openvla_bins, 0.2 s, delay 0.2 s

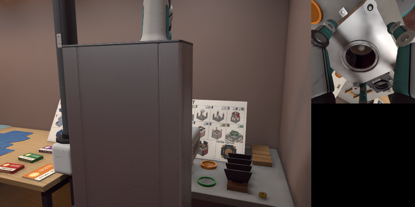R 47 151 1036, 2 98 18, -94 -5 35, 150, tips 0 -85 147, 75 -25 147, 49 67 148, -48 66 148, -75 -25 147. Base. Camera 1262, -1 -99 -17

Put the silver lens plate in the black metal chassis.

128 132 129 128 128 128 217 128 128 128 128 128 128 128 128 128 128 128 128 128 128 128 128 128 128
